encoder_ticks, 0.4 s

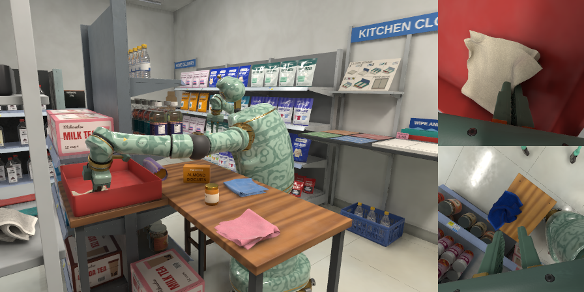R joints 144 94 -86 138 -140 158 67, 360 -396 111, 7 -11 -99, -100 -2 -7, 21. L joints 118 70 -89 45 142 -102 49, 611 611 39, 35 -28 -89, -59 68 -44, 3. Torso joints 106. Base. Camera 109 1379 374, 12 -97 -20, -99 -13 2
3689,3112,1065,3621,451,3851,2811,21,3394,2839,1038,2560,3665,890,2608,3,106,0,0,2048

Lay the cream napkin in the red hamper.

3689,3112,1065,3621,451,3851,2811,21,3384,2846,1037,2550,3654,886,2590,0,106,0,0,2048
